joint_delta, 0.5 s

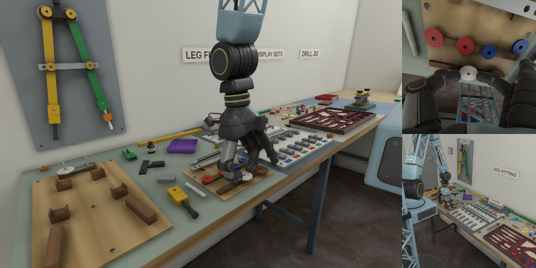R joints -35 31 -17 139 29 22 77, 418 143 24, -13 -1 -99, 9 -100 0, 31, tips 0 -29 158, 30 113 167, 0 25 160, -30 113 167. Torso joints 489. Camera 140 532 297, 71 -63 -33, -67 -74 -4

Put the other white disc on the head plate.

R427441431442415622565485t500505498i500489507m500492497r500486507
